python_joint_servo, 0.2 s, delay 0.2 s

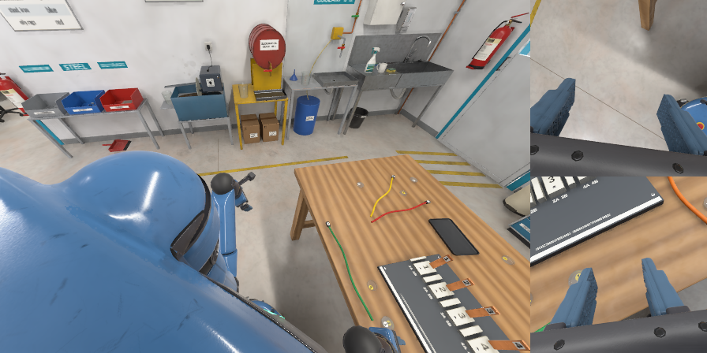R joints -38 -28 139 -49 -107 -104, 307 -241 100, 40 -59 -70, -83 -56 0, 52. L joints 43 -3 136 12 -109 121, 374 429 135, 42 12 -90, -32 -91 -27, 94. Torso joints 707. Base. Head 42 47. Camera 90 53 772, 51 45 -73, 66 -75 0
right.servo_j([-0.659, -0.480, 2.432, -0.849, -1.876, -1.809])
right.gripper.move(0.052)
left.servo_j([0.755, -0.057, 2.377, 0.217, -1.905, 2.108])
left.gripper.move(0.094)
torso.move(0.707)
base.move(0.000, 0.000, 0.000)
head.move(0.725, 0.820)

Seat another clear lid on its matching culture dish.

right.servo_j([-0.419, -0.465, 2.408, -0.869, -1.925, -1.758])
